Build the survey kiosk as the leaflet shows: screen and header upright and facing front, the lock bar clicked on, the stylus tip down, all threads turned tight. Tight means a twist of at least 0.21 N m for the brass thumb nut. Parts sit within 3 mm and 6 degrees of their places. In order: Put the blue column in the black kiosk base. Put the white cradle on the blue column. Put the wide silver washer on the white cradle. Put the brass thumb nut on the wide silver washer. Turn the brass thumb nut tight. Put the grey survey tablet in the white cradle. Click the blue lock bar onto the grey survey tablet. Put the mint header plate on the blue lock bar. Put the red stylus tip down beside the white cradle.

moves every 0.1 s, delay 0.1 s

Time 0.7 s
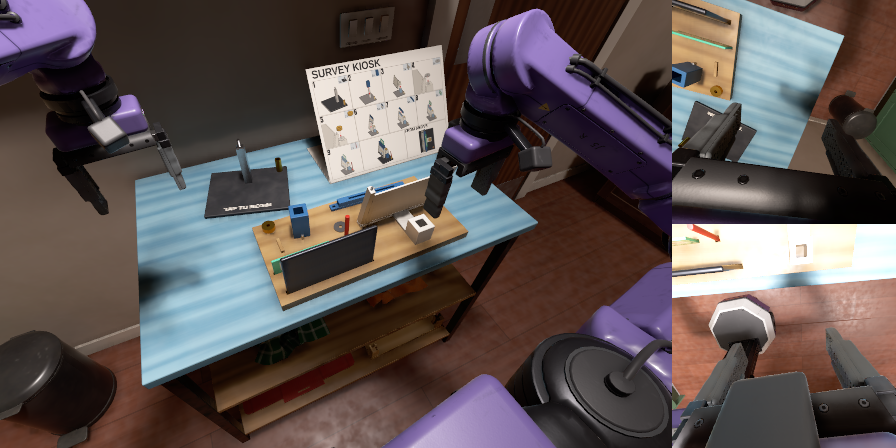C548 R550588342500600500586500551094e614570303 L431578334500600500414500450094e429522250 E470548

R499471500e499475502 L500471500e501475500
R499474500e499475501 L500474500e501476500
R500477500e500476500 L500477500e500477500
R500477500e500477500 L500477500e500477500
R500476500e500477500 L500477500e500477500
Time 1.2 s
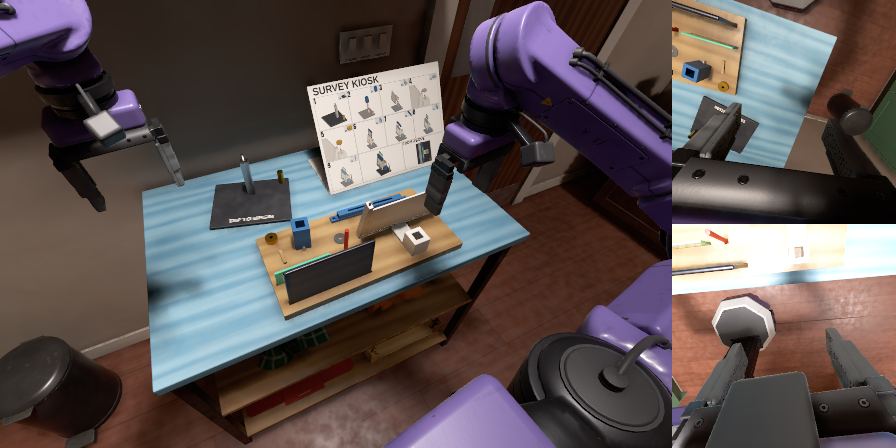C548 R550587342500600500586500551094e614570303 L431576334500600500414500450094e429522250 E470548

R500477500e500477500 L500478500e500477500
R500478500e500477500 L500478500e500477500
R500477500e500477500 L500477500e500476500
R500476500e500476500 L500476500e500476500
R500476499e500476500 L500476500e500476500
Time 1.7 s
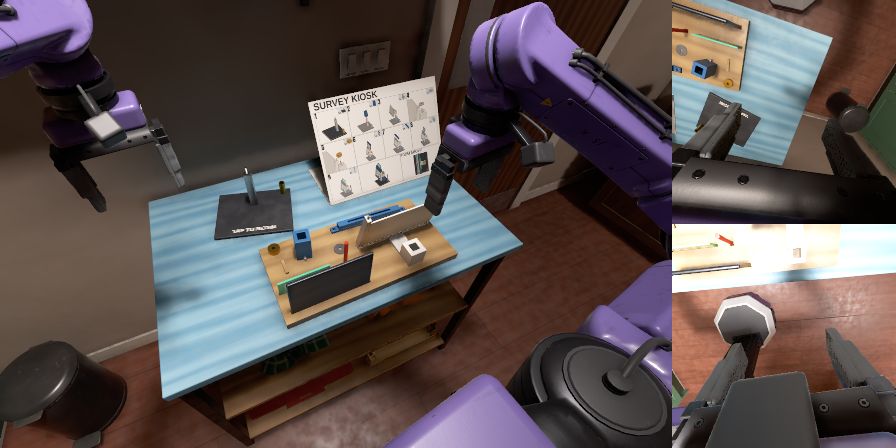C548 R550587342500600500586500551094e614570303 L431577334500600500414500450094e429522250 E470548

R500476499e500476500 L500476500e500476500
R500478500e501475499 L500478500e499476500
R500484500e502477497 L499484500e498478500
R500491500e502486497 L499492500
hold
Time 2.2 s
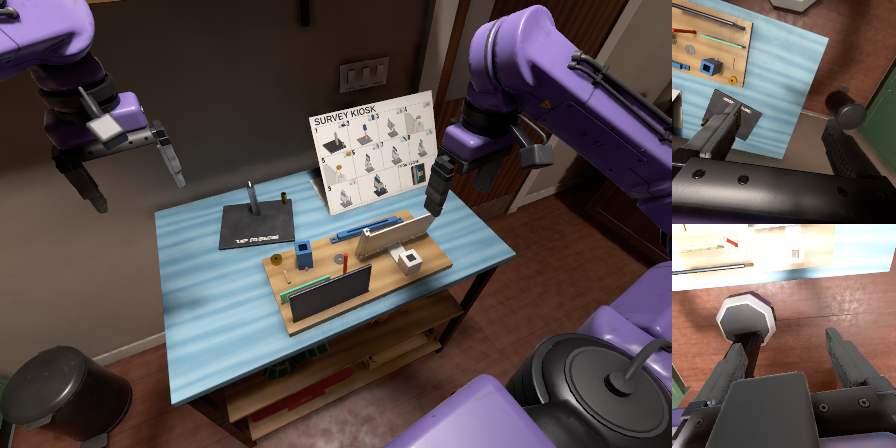C548 R550588342500600500586500550094e614570303 L431578334500600500414500450094e429522250 E470548

hold
L500499500
hold
hold
hold
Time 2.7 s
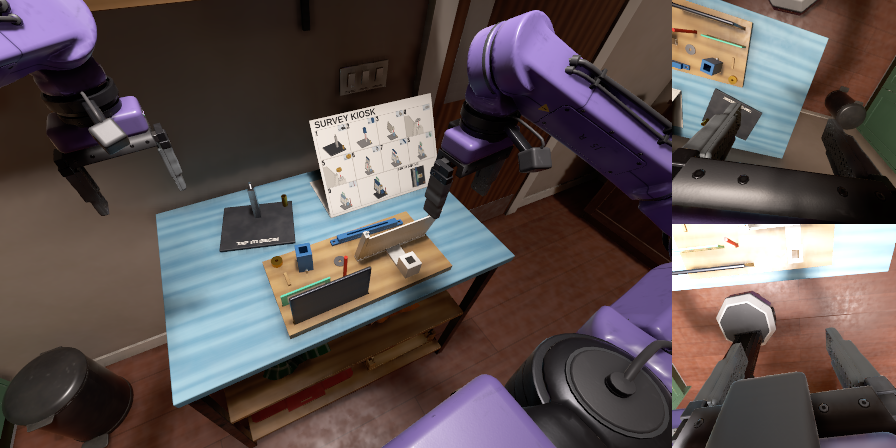C548 R550589342500600500586500551094e614570302 L431579334500600500414500450094e428522250 E470548

B501500496
B502500488
B505500478
L502500501 B507500468
L502500501 B509500459
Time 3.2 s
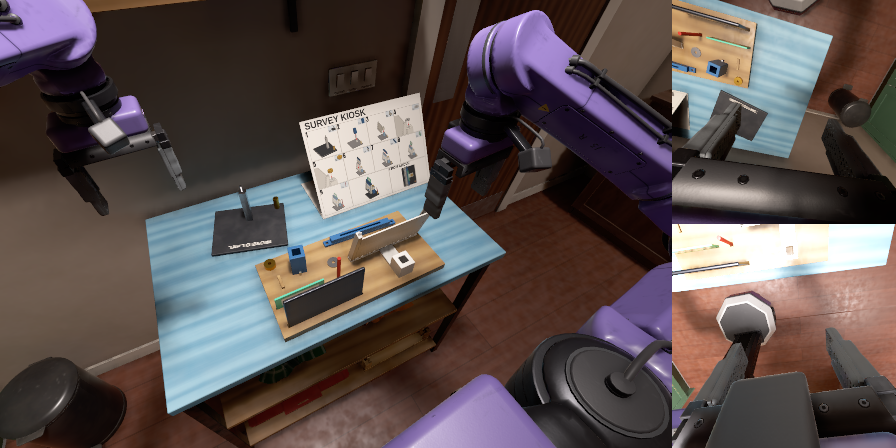C548 R550588343500600500586500551094e614570304 L431578334500600500414500450094e428522249 E470548

R501501500 B510500450
B512499442
R501500499 L501499500 B514499436
R502499500 B515499431
B516499427
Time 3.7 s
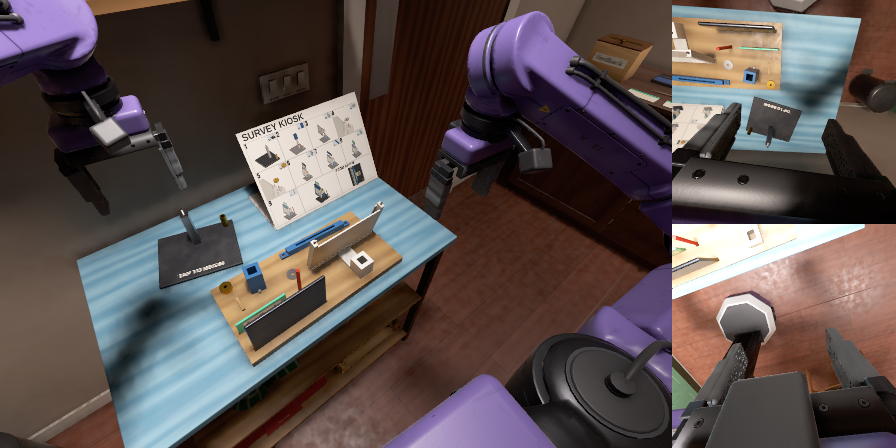C548 R550589342500600500586500551094e613570304 L432578334500600500414500450094e428522248 E470548

B516499422
L501500500 B517499420
B517499419
B517499420
B517499421
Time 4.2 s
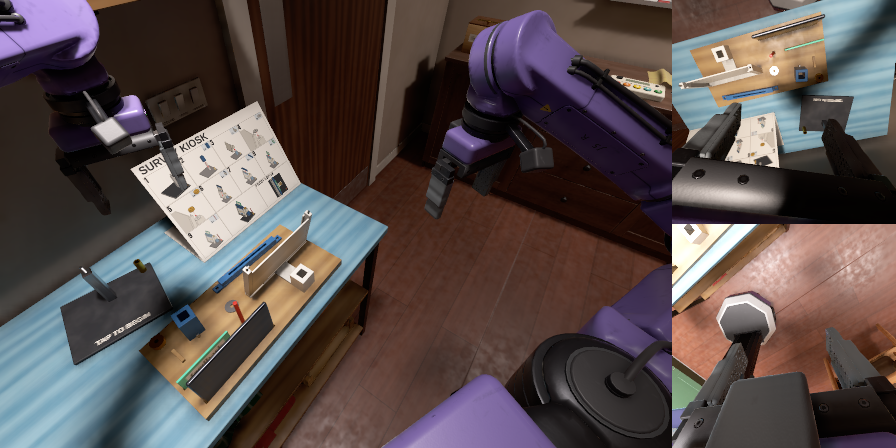C548 R550589342500600500586500551094e613570304 L432578334500600500414500450094e428522247 E470548

B516499423
B515499427
R500500499 B514499433
B513499440
B512499447
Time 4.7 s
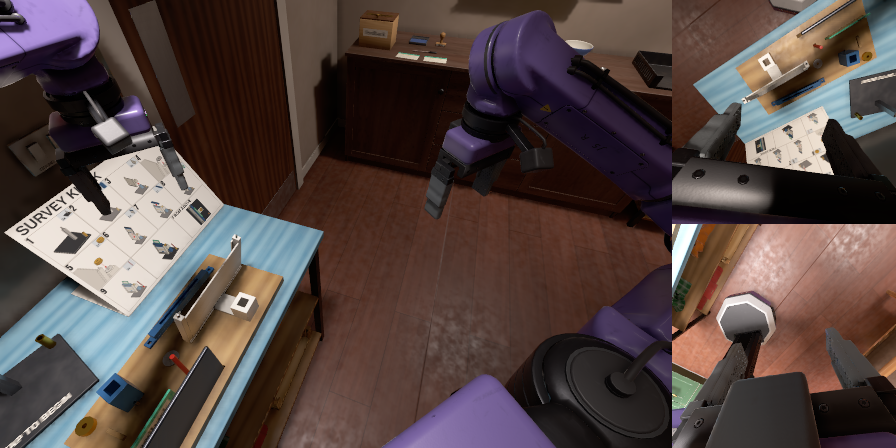C548 R550589342500600500586500551094e613570304 L432578334500600500414500450094e428522248 E470548

B510499455
L498500499 B508499464
R499499499 B506499474
R499499499 B504500483
R498499500 L498499498 B501500492
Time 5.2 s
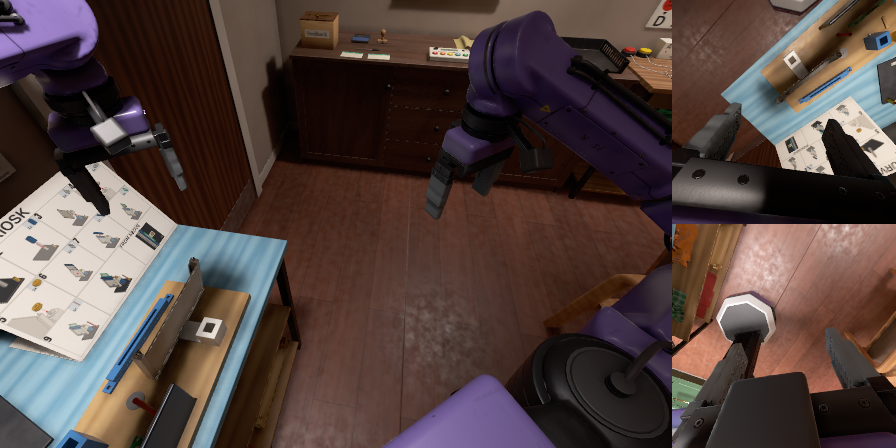C548 R550589342500600500586500551094e614570302 L432579334500600500414500450094e428522249 E470548

R498500500 B496500490
B489500475
R502499497 L502499498 B482500456
L506498498 B477501444
R506499497 B475501440
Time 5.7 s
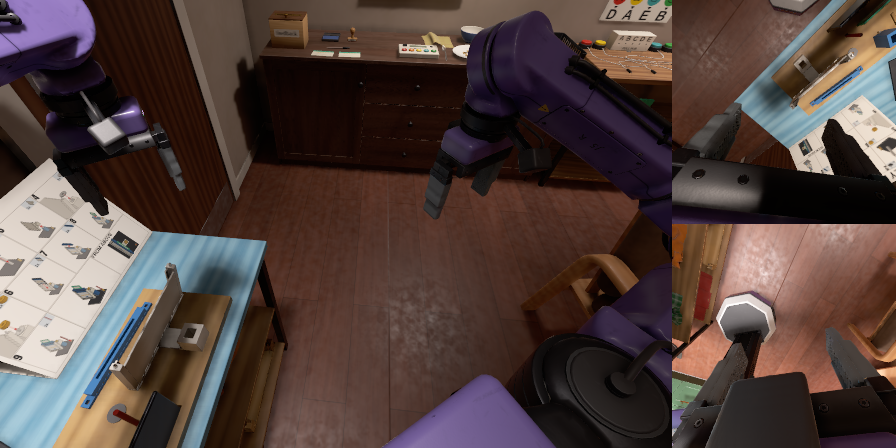C548 R550589342500600500586500551094e613570305 L432579334500600500414500450094e428522249 E470548

B476501444
B481500456
B489500473
R494500502
L495502502
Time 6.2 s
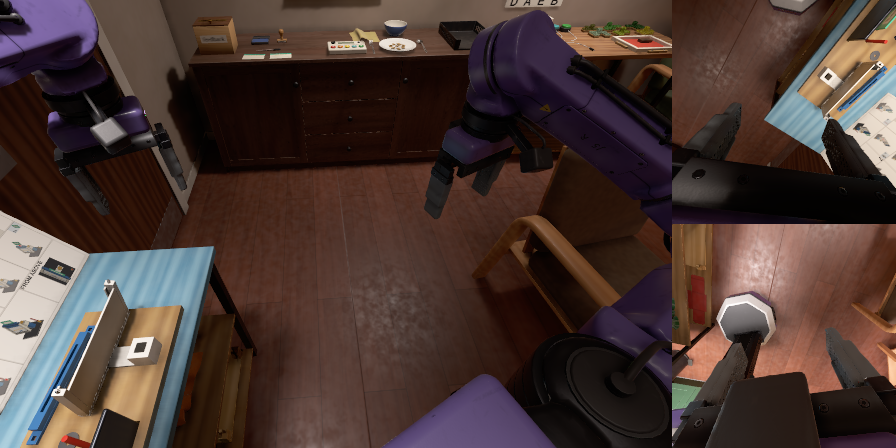C548 R550588343500600500586500551094e613570304 L431578334500600500414500450094e428522251 E470548

hold
hold
hold
hold
hold
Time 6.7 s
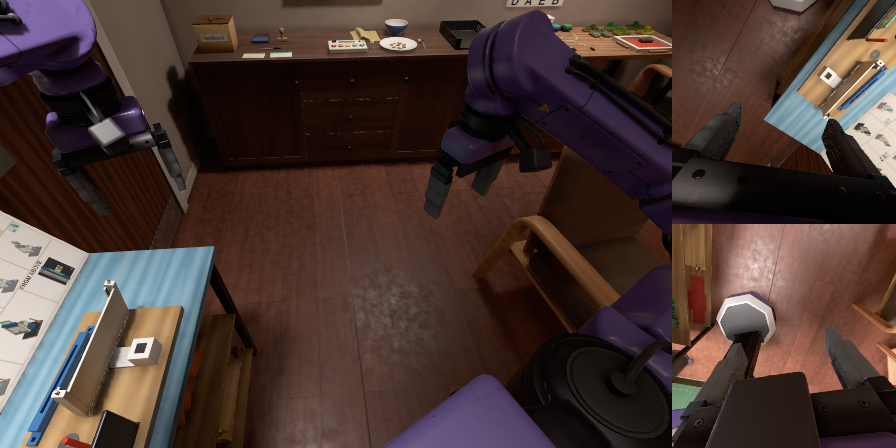C548 R550589342500600500586500551094e614570303 L431578334500600500414500450094e428522250 E470548

hold
hold
Le490504501
Le480509502
Le473514503
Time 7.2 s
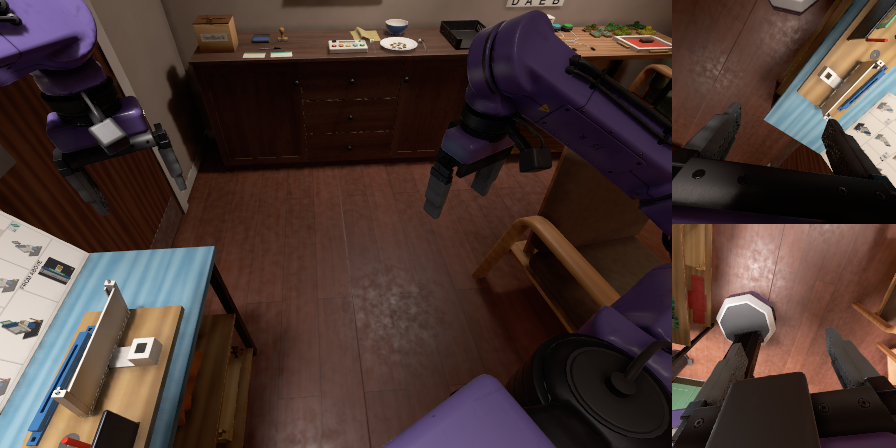C548 R550589342500600500586500551094e614570302 L431578334500600500414500450094e427522250 E470548

Le472518504
Le474520505
Le476522506
Le478523507
Le480525508
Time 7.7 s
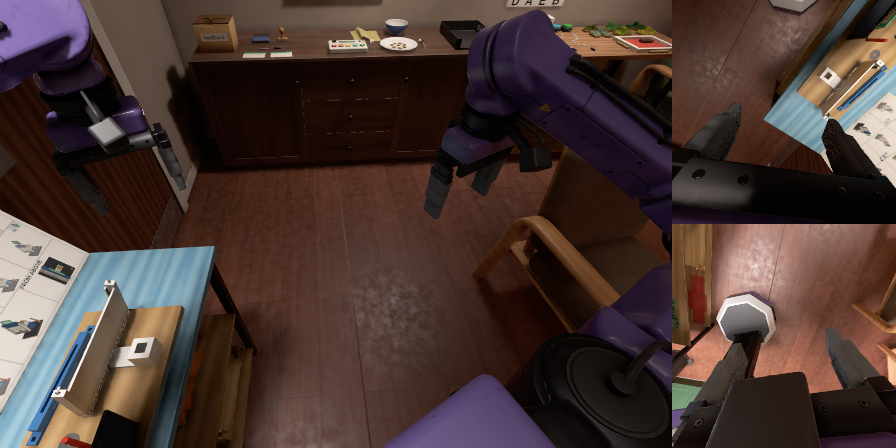C548 R550588342500600500586500551094e615570302 L431578334500600500414500450094e416530251 E470548

Le483526508
Le487524508
hold
hold
hold
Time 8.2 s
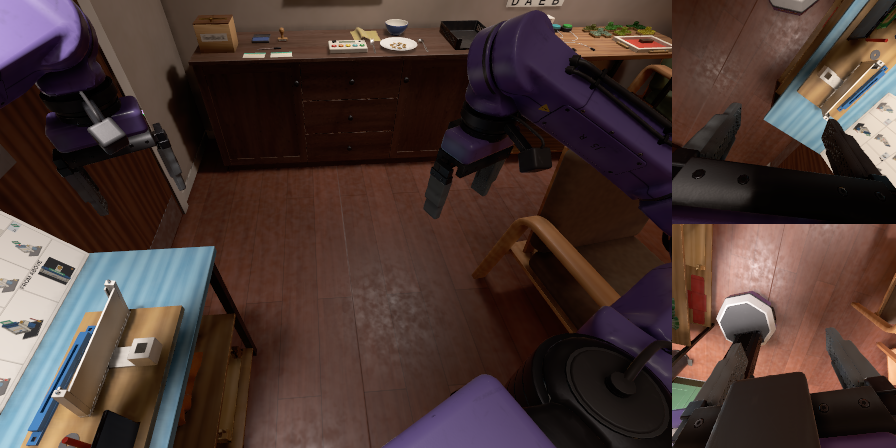C548 R550589342500600500586500551094e615570302 L431578334500600500414500450094e409541255 E470548

hold
E507499
E526496
E555493
E587488
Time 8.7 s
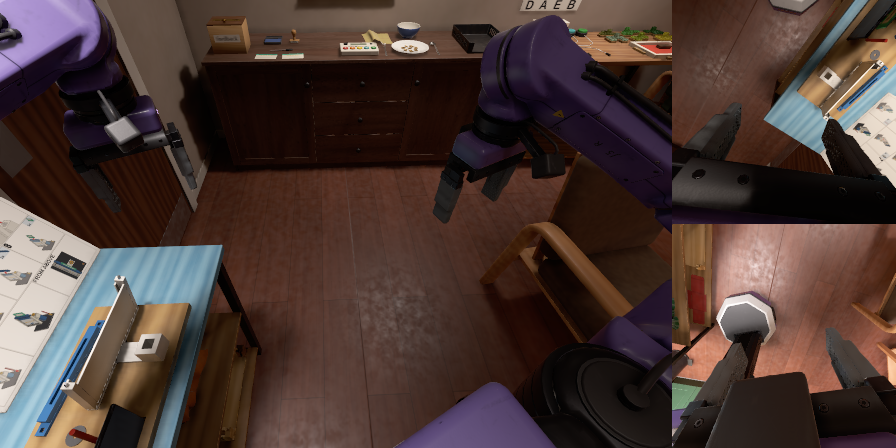C547 R556589339500600500589500545094e619570296 L438579338500600500411500455094e410541260 E473547

E616484
E638481
E651479
E654479
E648480
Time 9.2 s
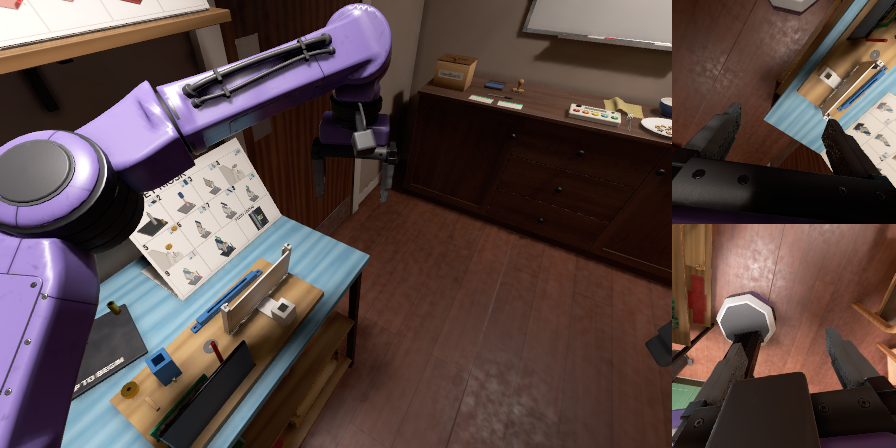C542 R613591280500600500598500480094e635572208 L519581353500600500402500520094e449543309 E512542

E631482
E606486
E574490
hold
hold
